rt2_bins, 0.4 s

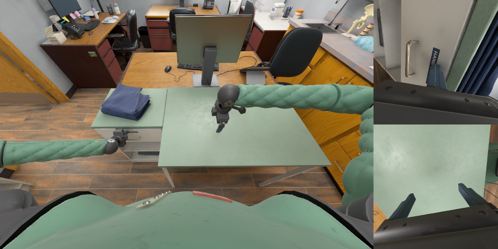R 539 -165 973, 14 0 -99, -99 -1 -14, 108. L 607 437 746, 81 0 -59, 59 0 81, 0. Base. Head 0 54. Camera 132 2 1515, 58 0 -82, 0 -100 0

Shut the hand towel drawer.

0 128 128 128 128 128 128 5 121 128 127 127 130 128 255 128 128 128 128 128
